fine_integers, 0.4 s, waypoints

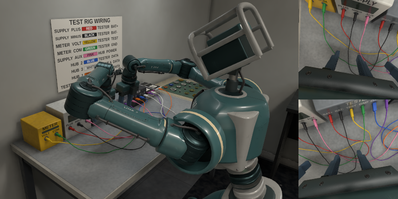R 508 -20 142, 18 0 -98, 0 -100 0, 50. L 509 136 142, 18 -1 -98, 1 -100 1, 50. Base. Camera -198 774 611, 54 -75 -38, -80 -60 4
50807,-1966,14177,31285,20,2765,5003,50852,13614,14215,31181,160,2792,5003,0,0,0

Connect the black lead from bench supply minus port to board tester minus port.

done
